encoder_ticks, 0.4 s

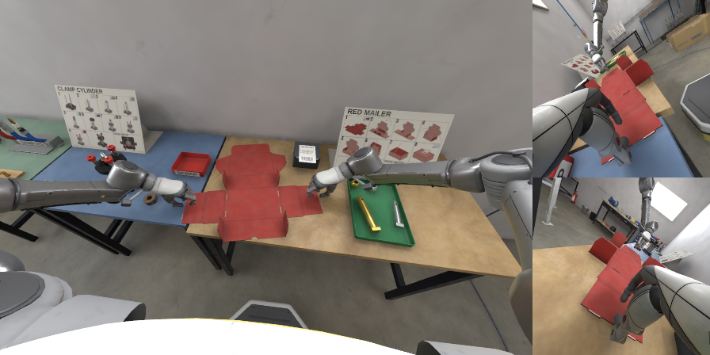R joints 67 50 -107 74 -17 45 65, 587 -151 27, -4 17 -98, -18 97 17, 13, tips 16 30 122, 18 71 124, 7 47 80, -11 43 71. L joints 41 79 -87 89 -20 40 62, 490 367 27, 3 -17 -98, -18 97 -18, 13, tips 16 -30 122, 18 -71 123, 7 -47 80, -11 -44 71. Torso joints 775. Base. Head 6 50. Camera 132 9 670, 64 7 -77, 11 -99 0
2815,2618,829,2888,1850,2557,2789,13,16,30,122,18,71,124,7,47,80,-11,43,71,2520,2949,1053,3061,1820,2500,2749,13,16,-30,122,18,-71,123,7,-47,80,-11,-44,71,775,0,0,2048,2117,2616

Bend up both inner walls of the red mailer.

2801,2601,831,2863,1854,2560,2777,27,15,21,122,17,81,124,7,47,79,-11,43,71,2511,2930,1054,3040,1823,2499,2737,27,15,-20,122,17,-81,123,7,-47,80,-11,-44,71,775,0,0,2048,2117,2616
